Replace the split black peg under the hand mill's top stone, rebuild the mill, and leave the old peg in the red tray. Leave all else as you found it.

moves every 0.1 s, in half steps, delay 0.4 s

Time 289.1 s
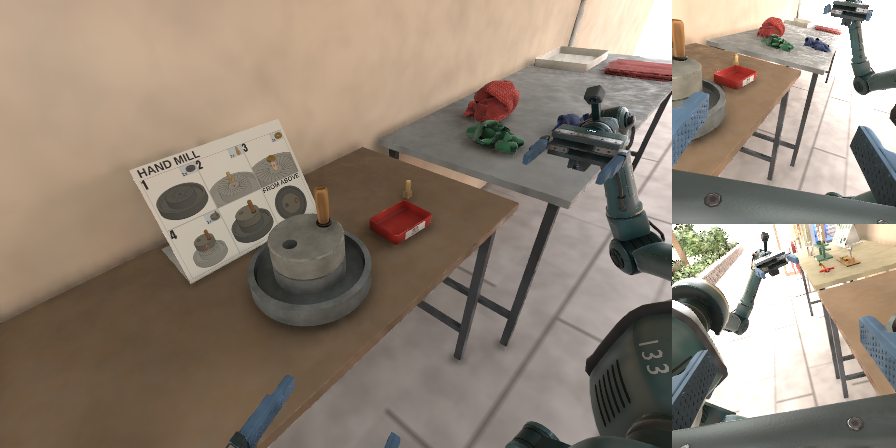C535 R591577393426507433433504574110e659638404 L495591299548507587587507451110e509644225

hold
R500496500 L500496500
R500486500e500486500 L500486500e500486500
R500472500e502470499 L500472500e503470500
R500460500e500460500 L500460500e500460500
R500450500e498454504 L500450500e494454499
R500450500e498452504 L500450500e494454499
R500454500e500456503 L500454500e497458500
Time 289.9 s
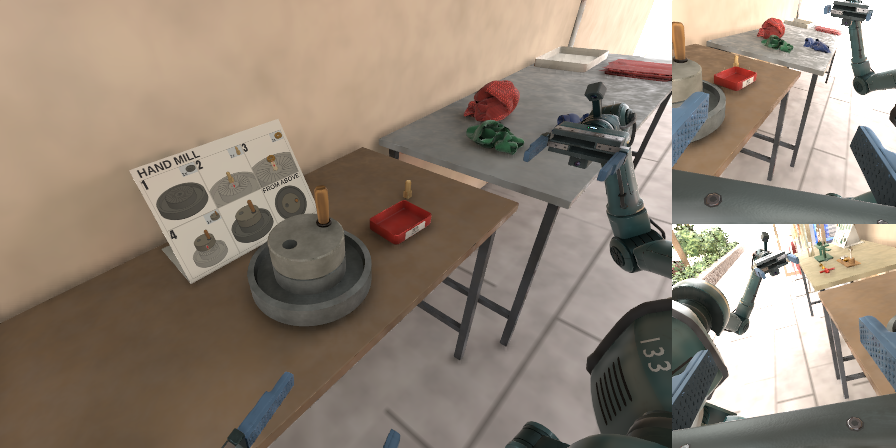C535 R591574393426507433433504574110e659637404 L495589299548507587587507451110e509642225

R500462500e500462500 L500462500e500462500
R500464500e500464497 L500464500e503464500
R500462500e502460499 L500462500e503460500
R500458500e500458500 L500458500e500458500
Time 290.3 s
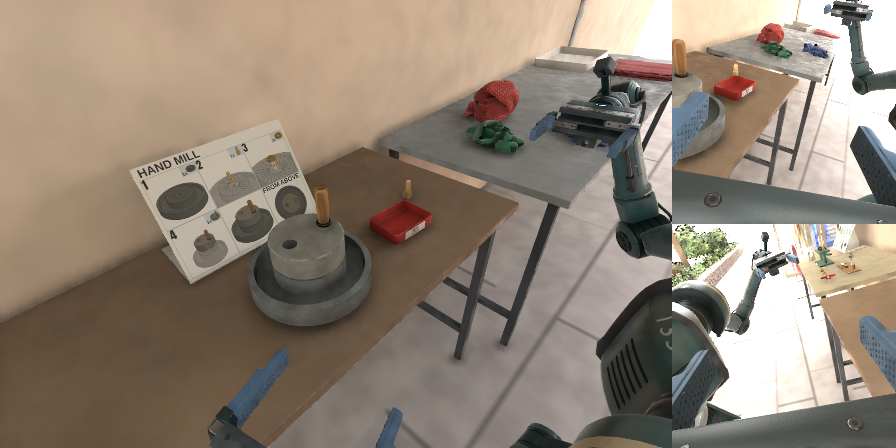C535 R591565393426507433433504574110e658627405 L495579299548507587587507451110e508633224

R500460500e500460500 L500460500e500460500
R500462500e500462500 L500462500e500462500
R500462500e500462500 L500462500e500462500
R500468500e500466497 L500468500e504466499
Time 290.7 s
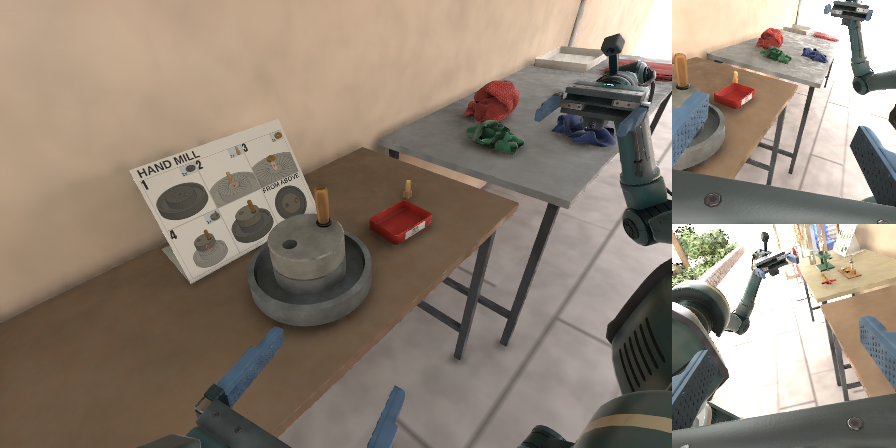C535 R591555393426507433433504574110e658618405 L495569299548507587587507451110e508624225

R500482500e503478493 L500480500e508476501
R500494500
hold
hold
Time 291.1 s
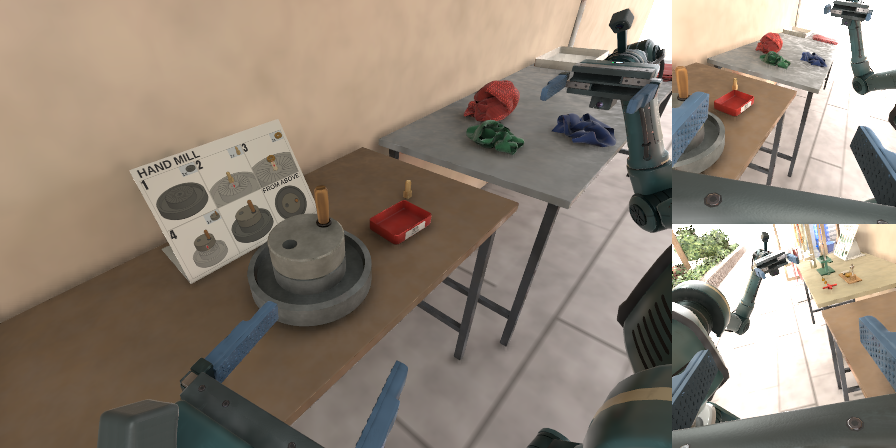C535 R591547393426507433433504574110e658609405 L495562299548507587587507451110e508615224

hold
hold
B501501500
B505505500
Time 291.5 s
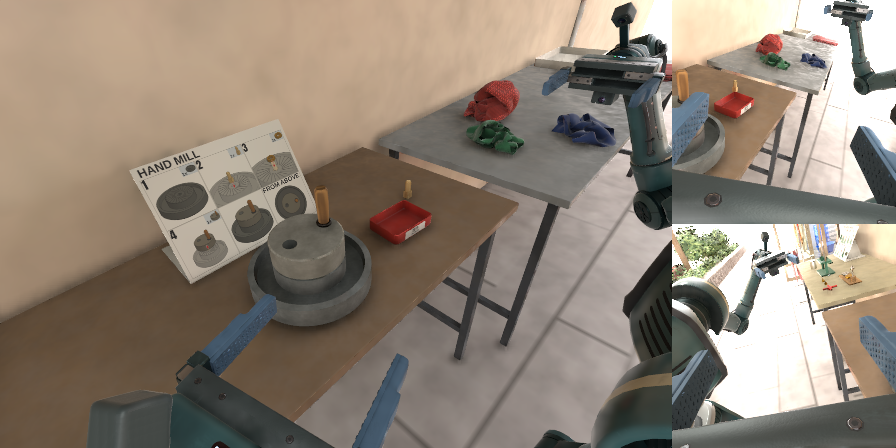C535 R591545393426507433433504574110e659607404 L495559299548507587587507451110e510612225

B511511499
B518517498
B524522498
B529526498
B532530497
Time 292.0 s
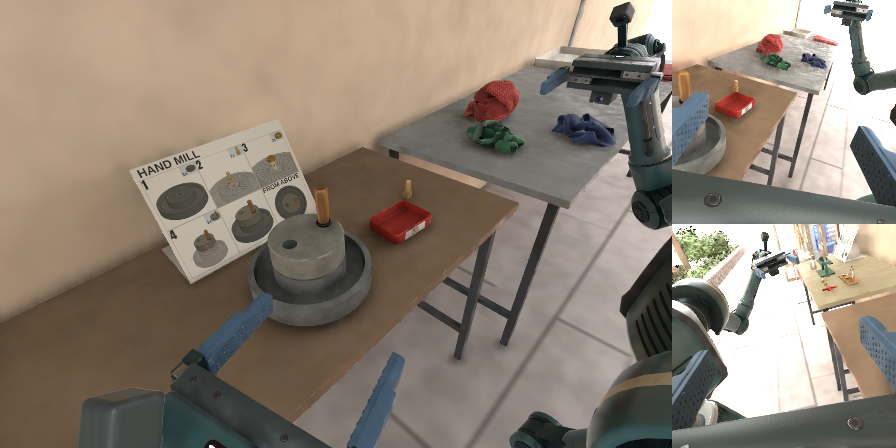C535 R590545393426507433433504574110e658606404 L493559299548507587587507451110e508612225

B535533497
B536534497
B536534497
B535533497
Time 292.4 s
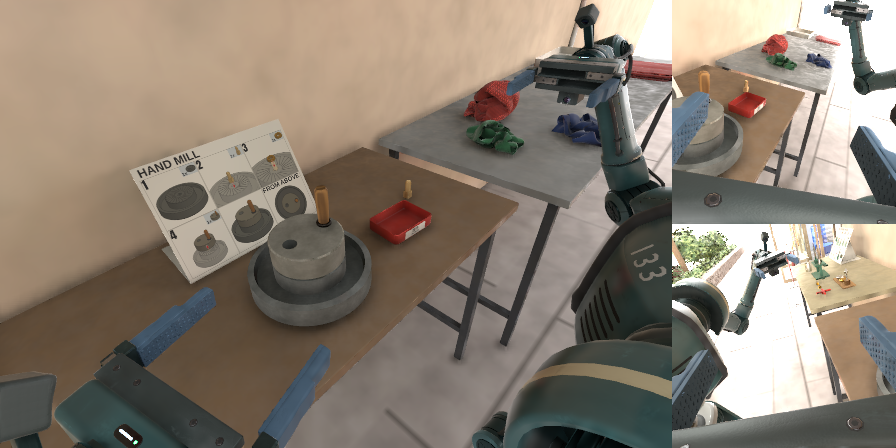C535 R575545395425507434434504575110e645606406 L478559302549507587587507451110e494612227

B533531497
B529527497
B524523498
B519518499
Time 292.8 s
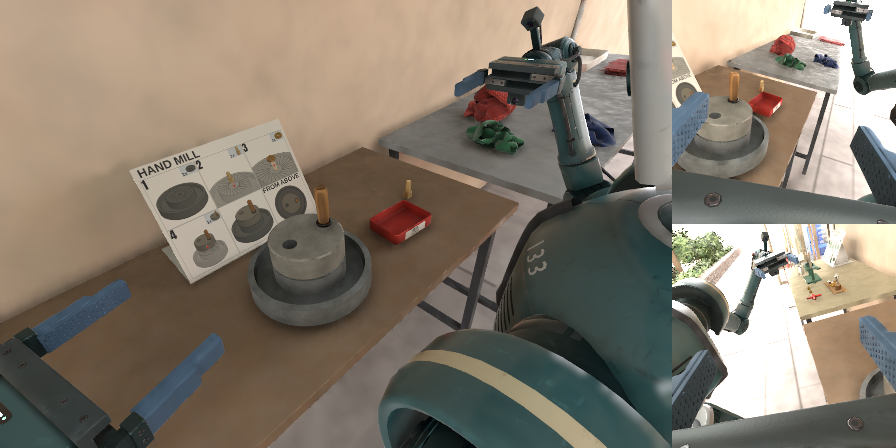C535 R554545398425507434435504576110e624606408 L456559306550507587586507450110e472612231

B513512499
B507506499
hold
hold
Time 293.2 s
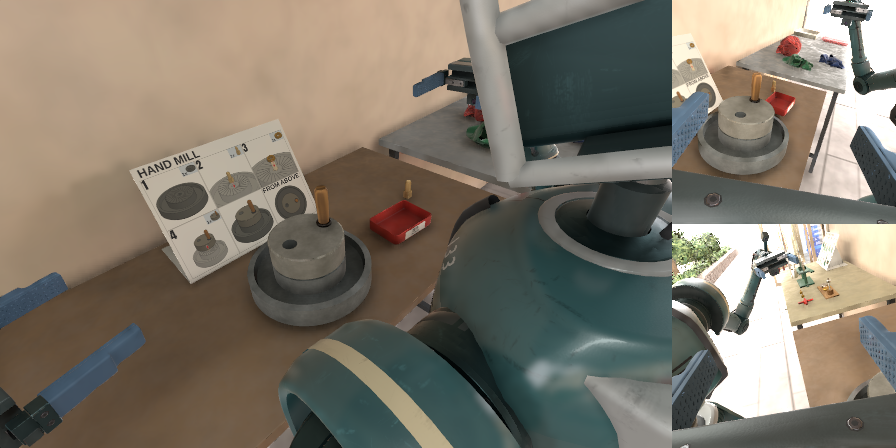C535 R538545400424507435435504576110e607606410 L439559309550507586586507449110e453612234

hold
hold
hold
E491510
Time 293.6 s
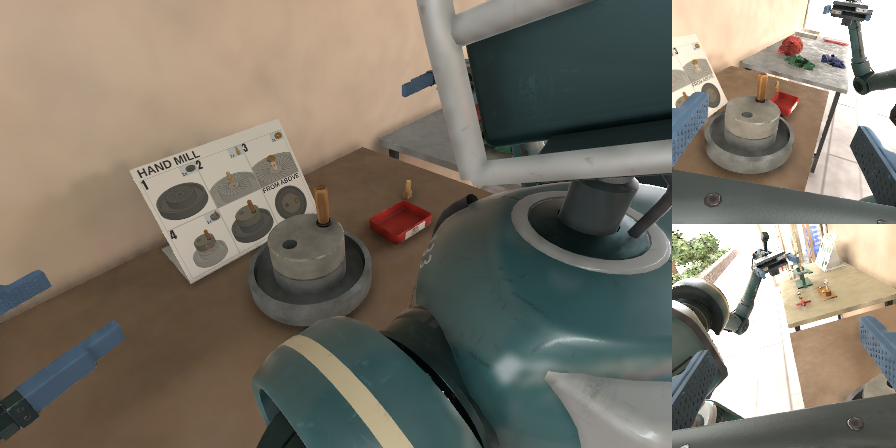C535 R535545401424507435435504576110e602606410 L436559310550507586586507449110e448612235

E470534
E446561
E432576
E439569
E461544
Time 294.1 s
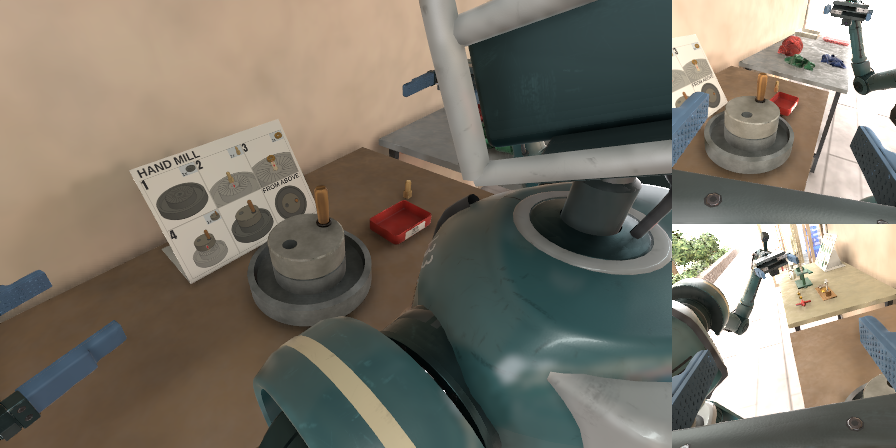C535 R535545401424507435435504576110e602606410 L436559310550507586586507449110e448612235

hold
hold
hold
hold
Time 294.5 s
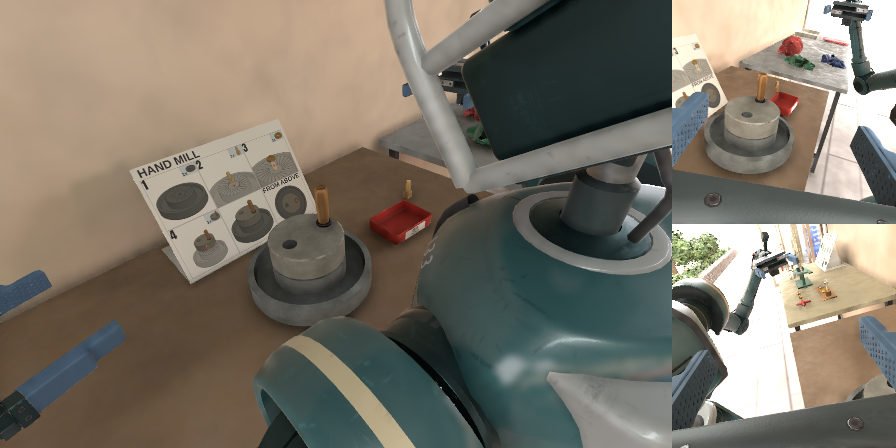C535 R535545401424507435435504576110e602606410 L436559310550507586586507449110e448612235

hold
hold
R488516507502502494500 L503514521498504503500
R474532514505506486500 L506530545494510508500
R462548520506510477500 L508544566492514512500
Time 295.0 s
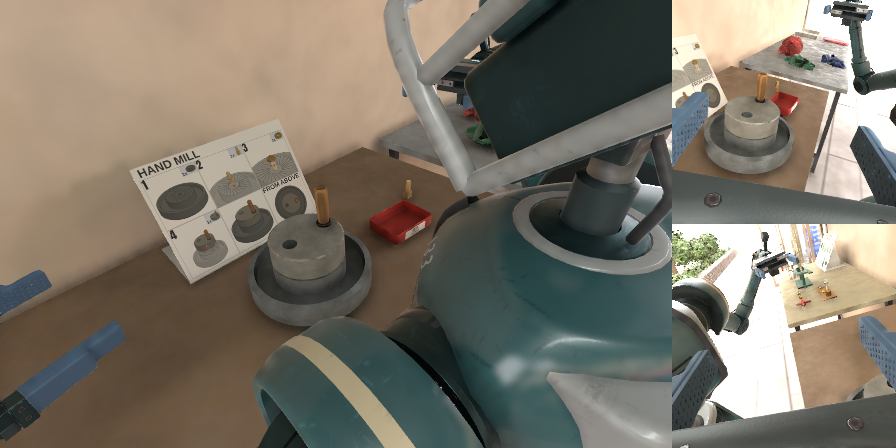C535 R535545401424507435435504576110e602606410 L436559310550507586586507449110e448612235

R457558524506512473500 L509554579491516513500
R453564526508512471500 L510558584491518516500
R449568528510512471500 L509558586489518516500
R449574528513510470500 L509558586487516515500
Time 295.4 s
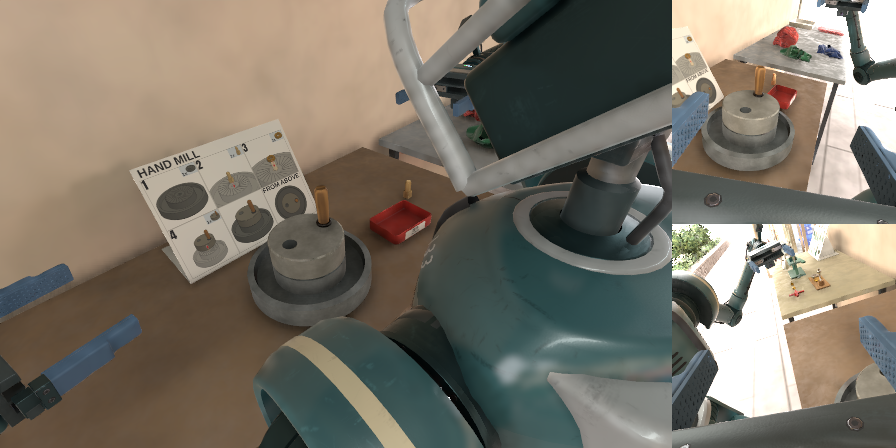C535 R531549403423514438438507578110e603606410 L437564316554512583583509444110e447611235

R451578529516508472500 L512556586486512517500
R451582529518504474500 L515554588483510518500e460486572
R452584530523500474500 L515552591480510518500
R454586529525496478500 L517552592478508519500
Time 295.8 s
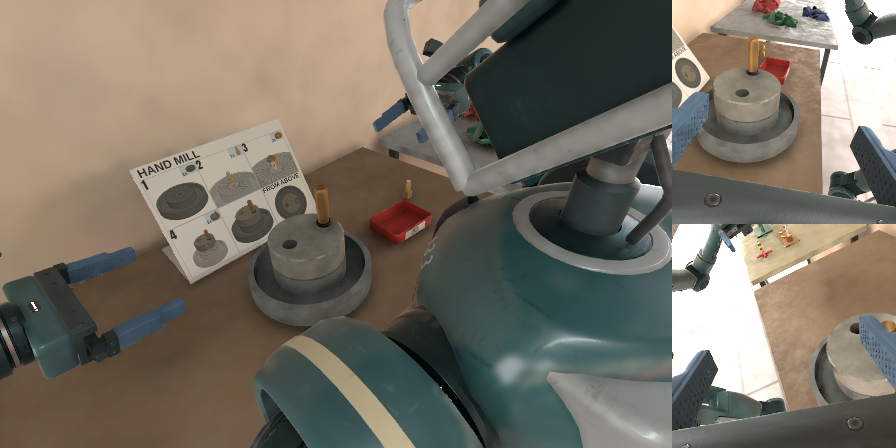C535 R520564408423535446448515584110e604603412 L439576335564525573572513432110e438604240

R458584527525492481500 L519550588474506521500
R460584526525490481500 L521548590474504521500
R460582526525490481500 L521546590474504521500
R462582520523490484500e462510498 L523546591473504522500
